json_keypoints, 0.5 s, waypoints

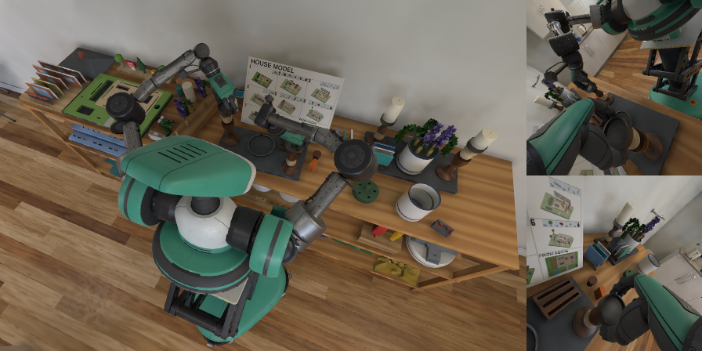R 475 -131 966, 2 -1 -100, 40 -92 1, 54, tips 15 11 124, 24 79 125, 7 80 125, -10 43 56, -22 42 51. L 521 172 1015, 1 -1 -100, 42 91 0, 54, tips 15 -11 124, 24 -80 126, 6 -79 125, -10 -43 56, -22 -42 51. Base. Camera -127 -265 1815, 45 20 -87, 37 -93 -2
{"right": {"points": [473.5, -130.4, 1085.5, 460.6, -97.4, 965.1, 490.2, -164.9, 966.0], "thumb": [15.2, 10.8, 124.5], "index": [24.4, 78.9, 125.4], "middle": [6.8, 80.0, 125.3], "ring": [-10.5, 43.0, 55.8], "little": [-22.0, 41.6, 50.7]}, "left": {"points": [519.1, 173.4, 1134.9, 536.5, 205.4, 1014.7, 505.3, 138.7, 1015.0], "thumb": [14.5, -11.1, 124.1], "index": [23.6, -80.4, 125.5], "middle": [6.3, -79.1, 125.1], "ring": [-9.8, -43.2, 55.7], "little": [-22.3, -41.5, 50.6]}, "base": [0.0, 0.0, 0.000]}

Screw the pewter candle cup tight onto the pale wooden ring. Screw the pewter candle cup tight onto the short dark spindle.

{"right": {"points": [472.0, -129.7, 1086.0, 435.2, -116.1, 965.7, 510.3, -143.6, 966.2], "thumb": [14.8, 8.2, 124.5], "index": [24.6, 82.8, 125.5], "middle": [6.8, 83.0, 125.7], "ring": [-10.7, 43.3, 55.6], "little": [-21.3, 40.8, 51.5]}, "left": {"points": [520.2, 176.5, 1135.5, 507.0, 213.0, 1015.1, 535.0, 138.0, 1015.9], "thumb": [14.3, -8.3, 124.2], "index": [24.0, -83.0, 125.7], "middle": [6.4, -82.8, 125.5], "ring": [-9.9, -43.4, 55.6], "little": [-22.0, -41.5, 50.5]}, "base": [0.2, 0.0, 0.000]}
